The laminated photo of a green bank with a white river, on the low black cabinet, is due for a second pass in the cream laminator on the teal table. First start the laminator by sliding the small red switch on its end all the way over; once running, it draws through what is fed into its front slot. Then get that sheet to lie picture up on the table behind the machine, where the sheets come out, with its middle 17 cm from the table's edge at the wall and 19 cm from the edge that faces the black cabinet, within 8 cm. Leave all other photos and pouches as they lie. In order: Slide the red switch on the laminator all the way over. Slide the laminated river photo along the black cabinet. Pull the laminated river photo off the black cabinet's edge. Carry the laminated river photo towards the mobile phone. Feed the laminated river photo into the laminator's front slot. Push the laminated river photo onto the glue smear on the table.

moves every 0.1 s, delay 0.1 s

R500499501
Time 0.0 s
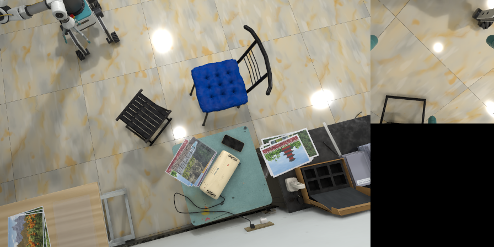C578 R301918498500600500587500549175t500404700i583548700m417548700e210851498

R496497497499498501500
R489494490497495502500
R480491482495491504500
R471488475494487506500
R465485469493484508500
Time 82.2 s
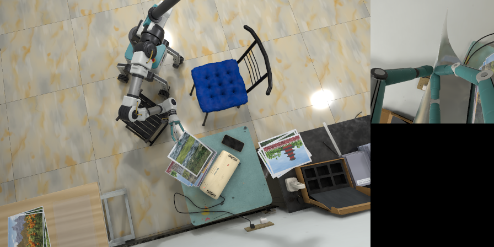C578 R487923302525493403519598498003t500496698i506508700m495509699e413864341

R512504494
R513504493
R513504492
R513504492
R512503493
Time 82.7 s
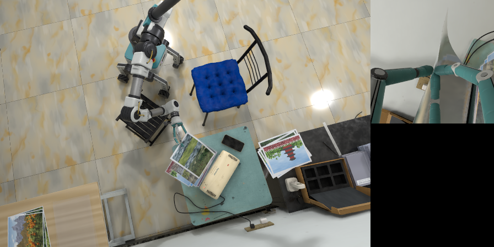C578 R492925299525493403520598497003t500496698i506508700m495509699e416867341

R512501493
R511500493
R510500494
R508503496501499501500
R503506498
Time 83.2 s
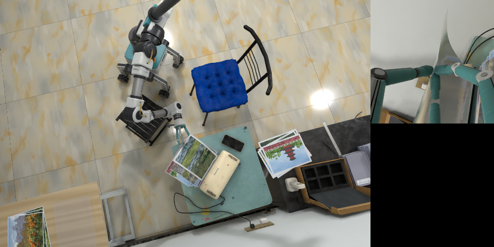C578 R497927295525493403519598498003t500496698i506508700m495509699e418869341

R499511501502500502500
R495515504502500503500
R492518506502500504500
R491519507503500504500e505505500
R491520507503500505500
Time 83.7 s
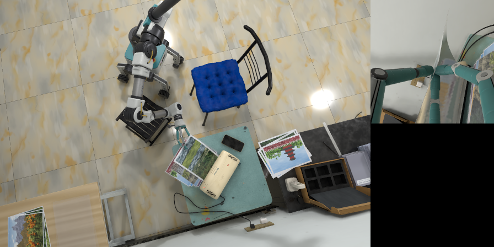C578 R497932295525496403516599500003t500496698i506508700m495509699e419871341

R492520506504500505500
R492521505504500506500
R494522504504500506500
R496522503504500506500
R498522502504500507500
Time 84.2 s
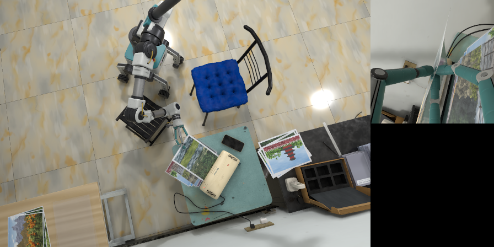C578 R494940297525502403510599504003t500496698i506508700m495508699e420872341

R499521500505500507500
R501521500505500507500
R502519499504500506500
R503516499503500505500
R502511499502500503500
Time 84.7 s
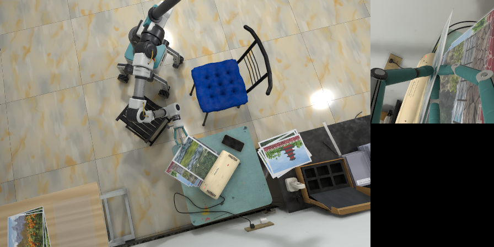C578 R494951298525511404500599511003t500496698i506508700m495508699e422875342

R501506500502500502500
hold
hold
hold
hold
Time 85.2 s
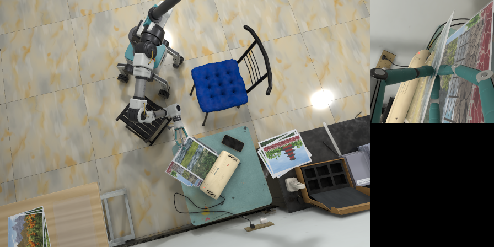C578 R494955297524514404497599513003t500496698i506508700m495508699e422876342

R502498499
R505499498
R508500496
R510500494
R511500493
R512501493
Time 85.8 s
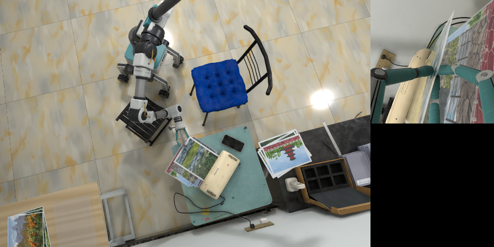C578 R497955295524514404497599513003t500496698i506508700m495508699e423877342

R512501493
R511501493
R510500494500499500500e510503500
R509500495
R506500496
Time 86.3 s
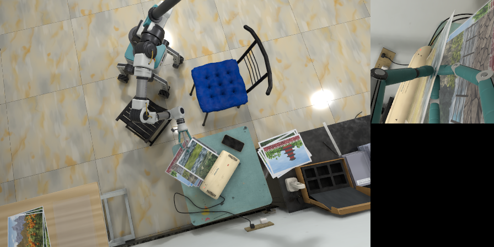C578 R501956292525514404496599513003t500496698i506508700m495508699e426878342

R505499498
R503499498
R503499499
R503499499
R502499499
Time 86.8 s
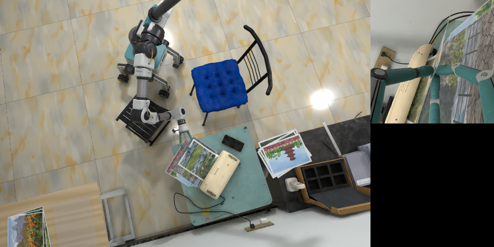C578 R503957291525514404496599513003t500496698i506508700m495508699e428878342

hold
hold
hold
hold
hold
hold
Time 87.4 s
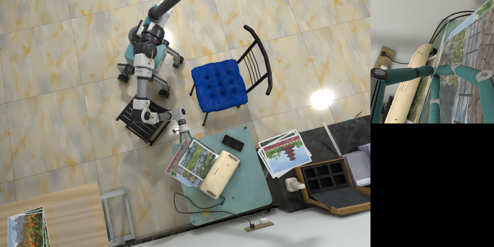C578 R504957291525514404496599513003t500496698i506508700m495508699e428878342

hold
hold
hold
R501498500t500494502i503497500m496496501
Rt500487502i508500500m490499501
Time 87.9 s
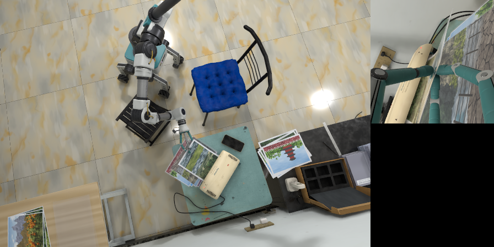C578 R504957291525514404496599513003t500496698i506508700m495508699e428878342

Rt500480501i515503500m484502500
R501498500t500481500i515508500m482508500
R501498500t500491500i509506500m491506500
R501498500t500499500i503503500
R501498500m501500500
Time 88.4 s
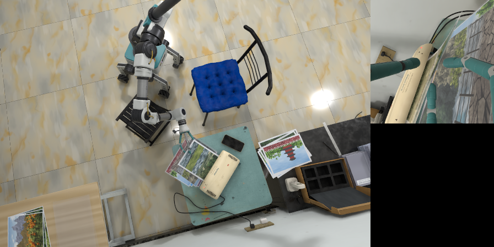C578 R504957291525514404496599513042t500473700i523513700m476513700e428878342

R501498500
R502498500
R500498501
R495498504
R487498509
R479498514
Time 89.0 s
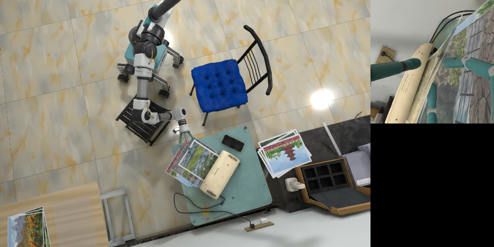C578 R504957291525514404496599513041t500473700i523513700m477513700e428879342

R474498517
R472497518
R473494518
R479482514
R487468509
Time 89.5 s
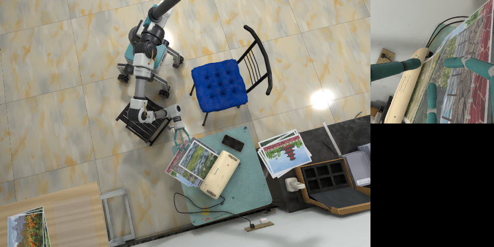C578 R494956297525514404496599514041t500473700i523513700m477513700e423877342

R495454503
R501446500
R503445499
R504450499
R503464499
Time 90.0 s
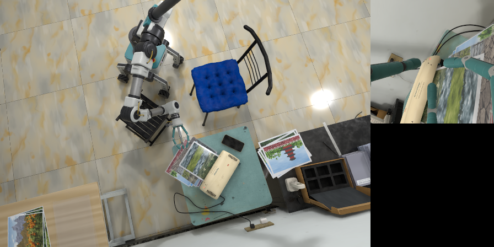C578 R493938298525514404496599514041t500473700i523513700m477513700e415867341

hold
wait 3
R499498501
hold
hold
hold
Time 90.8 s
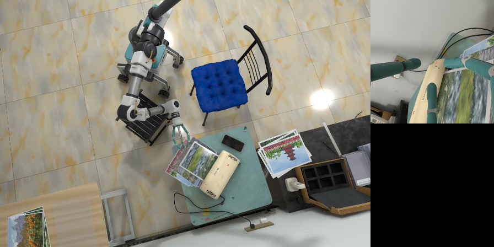C578 R493932298525514404496599513041t500473700i523513700m477513700e412862341

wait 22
R506496496499498503500t500495500i504503500m496503500
R513493490499496506500t500489500i509505500m491506500
R522490482499493511500t500485500i513507500m487508500
R529488476499490514500t500484500i514508500m486508500
R533487472498488517500t500484500i515509500m486508500
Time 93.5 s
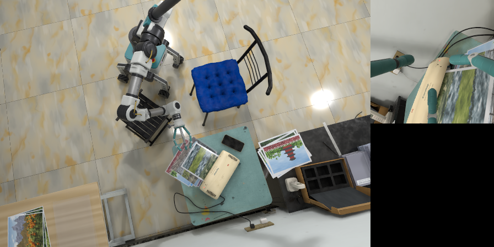C578 R498930294529515405488599512068t500459700i534520700m465520700e411861341

R535486471498486518500t500484500i515509500m486508500
R536487471498486519500t500484500i515509500m485508500
R535487471498486520500t500484499i514508499m485509499
R534488471498486520500t500484499i514508499m485509499
R532489471498486519500t500484500i514508500m486509500
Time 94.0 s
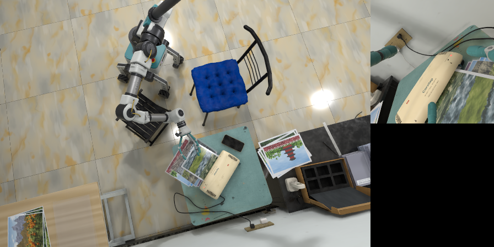C578 R513927283540522411462592505124t500431699i559534699m441534700e410858341

R531490472499485519500t500484500i515508500m486508500
R530492473499485519500t500484500i514508500m486508500
R528492473499486519500t500487500i512507500m488507500
R527493474498486519500m493504500
R525493474498486519500
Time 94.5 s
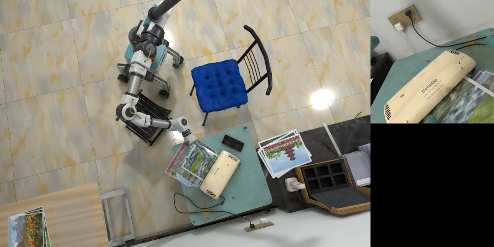C578 R526925271549532419438579494175t500405699i583547699m417548700e411856341

R524494474498486520500
R522494474498486520500e517501496
R521494475498486519500
R519494475498486519500
R516495476498487518500
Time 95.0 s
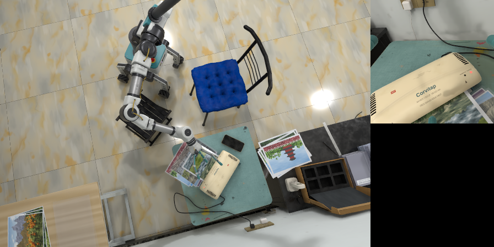C578 R536924261554544428422559478175t500404700i584548700m417548700e415856340

R514496479499488516500
R511495483499490513500
R507495489499493509500
hold
hold
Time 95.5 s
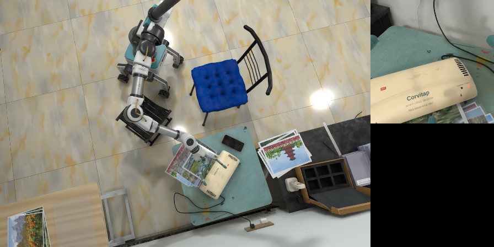C578 R541924254554554435416543466175t500404700i584548700m417548700e421856339

hold
hold
hold
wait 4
R499497501 B503500500
B512499500
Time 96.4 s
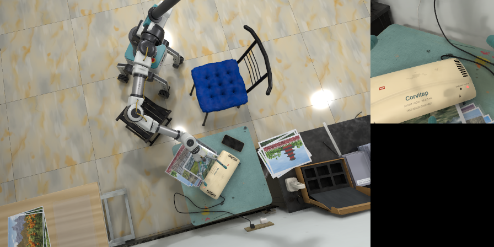C578 R541924254554554436416542465175t500404700i584548700m417548700e422856338

B525498500
B538498500
B549498500
B557497500
R500498501 B561497501
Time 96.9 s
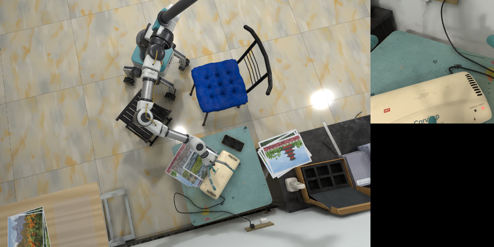C578 R558924246554554436416542465175t500404700i584548700m417548700e436856332

B563497501
B561497501
B556497501
B548497500
B538498500
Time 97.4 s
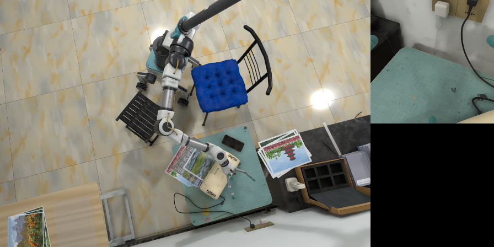C578 R588924233554554436416542465175t500404700i584548700m417548700e466856319

B525498501
B512499501
hold
hold
hold
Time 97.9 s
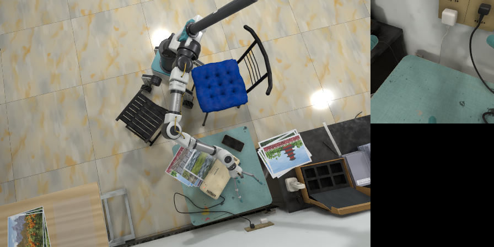C578 R596924229554554436416542465175t500404700i584548700m417548700e477856314

hold
hold
hold
hold
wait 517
R501507500
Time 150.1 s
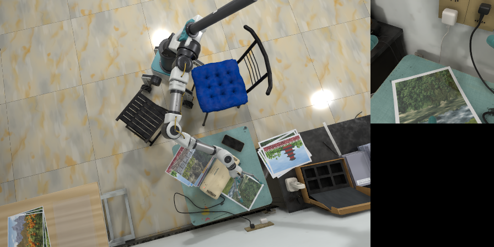C578 R596924229554554436416542465175t500404700i584548700m417548700e477856314

R502516499
R503528498
R504536497
R505540496
R505542496
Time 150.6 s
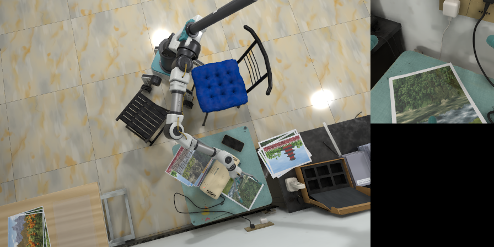C578 R597933228554554436416542465175t500404700i584548700m417548700e480859313

R504538497
R504533498
R502526499
R501520500500501500500
R501515500
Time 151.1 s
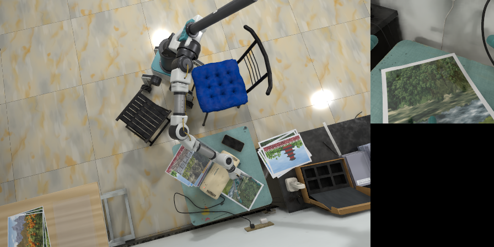C578 R599947227554554436416542465175t500404700i584548700m417548700e487867314

R501512500
R502508500
R503504499
R506501497
R509500494
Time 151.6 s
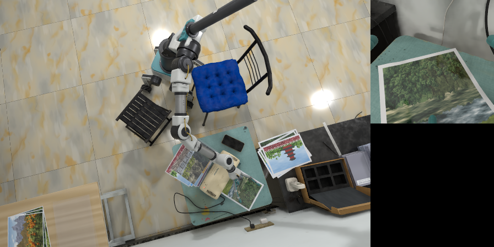C578 R600952226554555436416542466175t500404700i584548700m419548700e490871315

R513499493m497501499
R515499492m496501498
R516499491m495501498
R516498491m495502498
R516498491m494502498
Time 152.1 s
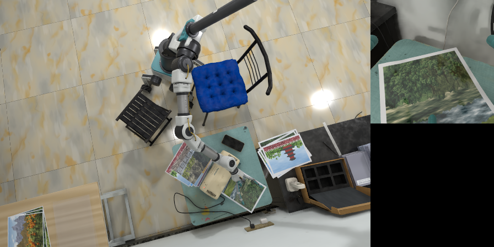C578 R604953223553555436416542466175t500404700i584548700m419547700e496872315

R516498491
R516498491m494503498
R516498491
R515498492m493504498
R513498494
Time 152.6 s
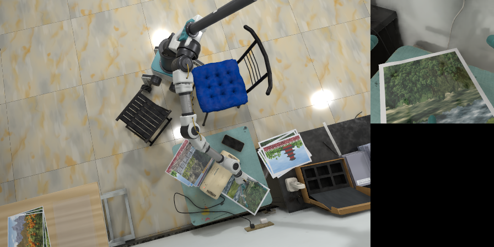C578 R610952219553555436416542466175t500404700i584548700m418547700e504874316

R509494496
R505488499m493503497
R500478502
R495467505
R489457512m503499501
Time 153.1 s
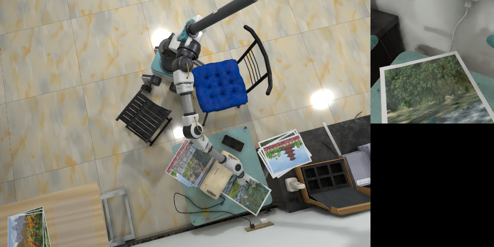C578 R613949218554555436416542466175t500404700i584548700m411550698e508873317

R485452519m505498502
R480448525
R478445529
R477445531
R477445531
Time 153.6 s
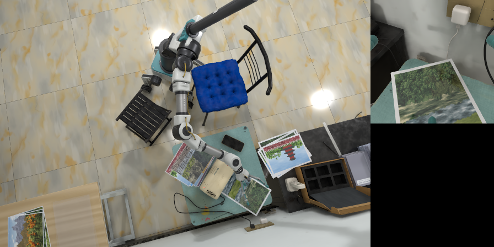C578 R607930225554554435416542466175t500404700i584548700m416549699e493860313

R479448529
R481454526
R487468518
hold
hold
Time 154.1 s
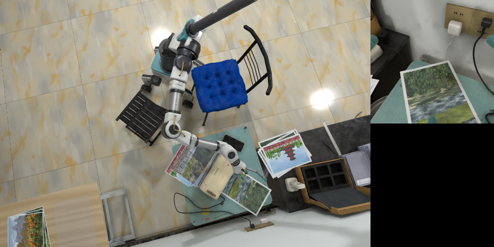C578 R600912235554554435416542466175t500404700i584548700m416549699e477853313

hold
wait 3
R500498502
R501498502
hold
hold
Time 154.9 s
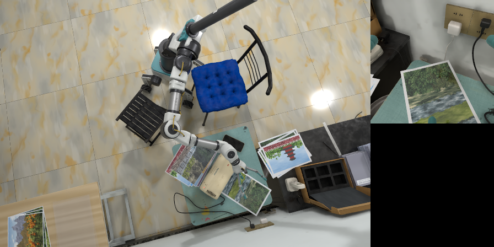C578 R599912236554554435416542466175t500404700i584548700m416549699e475852314

hold
hold
hold
hold
hold
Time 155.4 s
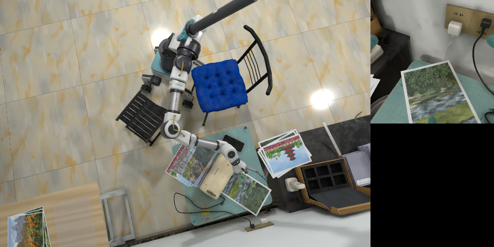C578 R600912236554554435416542466175t500404700i584548700m416549699e476852314

hold
hold
